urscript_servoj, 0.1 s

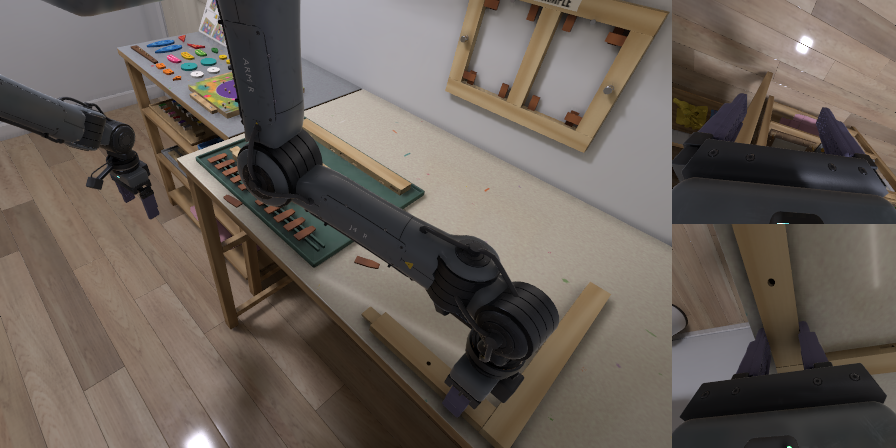R joints 1 -3 87 91 18 -88 -4, 39 -613 817, 0 0 -100, 98 -20 0, 39. L joints -47 -9 12 97 -4 -49 -12, 61 269 694, 0 0 -100, 0 100 0, 94. Torso joints 570. Base. Camera -285 -567 1395, 61 38 -69, 58 -81 6
servoj([0.0116, -0.0608, 1.5220, 1.5881, 0.3160, -1.5276, -0.0694]) # right
rq_move(149) # right
servoj([-0.8171, -0.1627, 0.2102, 1.6935, -0.0674, -0.8637, -0.2101]) # left
rq_move(0) # left
set_torso([0.570])
set_base([0.000, 0.000, 0.0000])

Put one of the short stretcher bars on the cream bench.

servoj([0.0123, -0.0616, 1.5223, 1.5865, 0.3165, -1.5253, -0.0687]) # right
rq_move(119) # right
